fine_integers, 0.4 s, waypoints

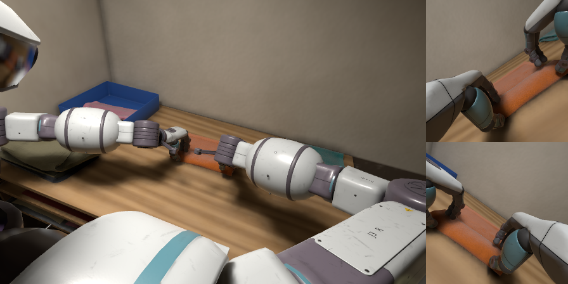R 754 -69 54, 25 8 -96, 95 15 26, 32, tips 21 32 154, 30 84 155, 6 84 155. L 750 114 30, 27 -5 -96, -96 7 -28, 32, tips 21 -32 153, 30 -84 155, 6 -85 154. Base. Camera 19 -249 683, 77 24 -58, 36 -93 9
75401,-6895,5441,19250,22717,3347,3159,2128,3222,15351,2998,8424,15455,562,8419,15455,75013,11401,3045,-20046,21730,-3372,3202,2124,-3204,15325,2952,-8441,15461,551,-8450,15408,0,0,0

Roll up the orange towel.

75093,-6888,2970,19248,22725,3320,3112,2147,3282,15399,2993,8369,15453,565,8423,15451,75009,11444,2917,-20056,21739,-3358,3211,2110,-3207,15328,2948,-8446,15459,553,-8457,15407,-3,-15,-3
